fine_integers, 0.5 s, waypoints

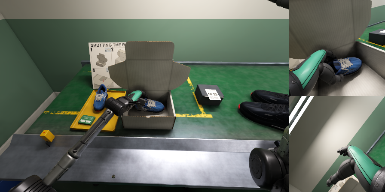R 486 -195 554, 63 77 13, 76 -64 11, 96, tips 15 -12 123, 21 106 124, 4 106 125, -13 107 122, -28 104 102. L 586 15 57, 24 -46 -85, -95 7 -31, 51, tips 15 -16 124, 21 -82 125, 4 -81 126, -13 -79 122, -27 -77 109. Base. Head 2 35. Camera 139 3 513, 75 3 -66, 3 -100 0
48575,-19471,55405,-15569,-8421,-18609,9600,1497,-1196,12309,2111,10564,12424,395,10617,12531,-1254,10667,12163,-2812,10436,10222,58597,1495,5660,19014,-22027,7980,5087,1485,-1579,12411,2063,-8203,12541,372,-8129,12558,-1277,-7878,12182,-2727,-7737,10887,0,0,0,347,6111

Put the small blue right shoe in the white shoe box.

48531,-19476,55435,-15566,-8424,-18614,9600,1493,-1193,12310,2112,10562,12425,393,10616,12531,-1256,10666,12164,-2813,10435,10223,57166,2133,13859,19473,-21552,8023,8510,1479,268,12418,2066,-9744,12548,369,-9693,12558,-1283,-9651,12192,-2739,-9607,10652,-7,-3,0,344,6104
